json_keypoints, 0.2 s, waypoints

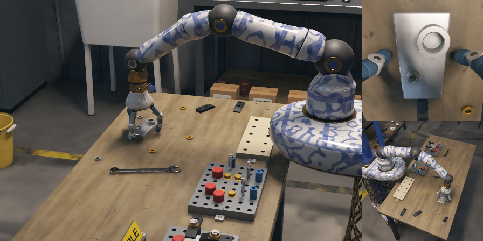R 671 -18 21, -1 -1 -100, -79 62 0, 92, tips 0 -54 147, 47 27 147, -47 27 146. Base. Camera 24 1698 944, 25 -86 -44, -96 -27 -2
{"arm": {"points": [671.7, -16.7, 140.6, 714.4, -52.2, 20.5, 626.9, 16.8, 20.7], "thumb": [0.0, -53.8, 146.8], "index": [46.5, 26.9, 146.6], "middle": [-46.6, 26.7, 146.4]}, "base": [0.0, 0.0, 0.000]}

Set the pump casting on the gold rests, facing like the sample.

{"arm": {"points": [671.7, -16.7, 134.8, 714.8, -52.4, 14.8, 626.8, 17.0, 14.8], "thumb": [0.0, -53.9, 146.3], "index": [46.9, 27.0, 146.6], "middle": [-46.9, 26.8, 146.4]}}
